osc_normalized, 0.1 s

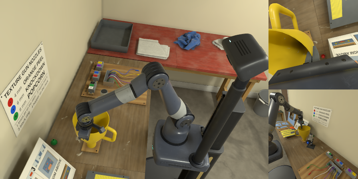R 528 173 210, 2 -12 -99, -1 99 -12, 1. Base. Camera 318 822 1186, 1 -73 -68, -99 -11 10

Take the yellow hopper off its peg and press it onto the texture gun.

[0.006, -0.003, 0.041, 0.005, 0.006, 0.000, 1.00, 0.000, 0.000, 0.000]
